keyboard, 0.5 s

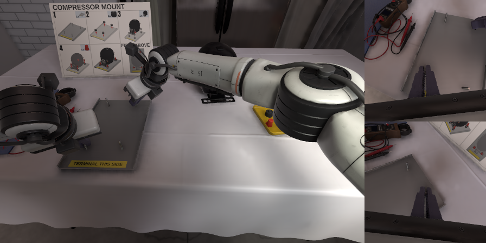R -170 374 499, -50 77 40, 63 0 78, 6. L -273 374 311, -24 84 49, 90 0 44, 5. Base. Head 3 44. Camera 1168, 0 69 72, 100 0 0

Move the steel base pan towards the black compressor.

R> d7 r23 s3 x5 L> a1 r23 w3 e2 x5
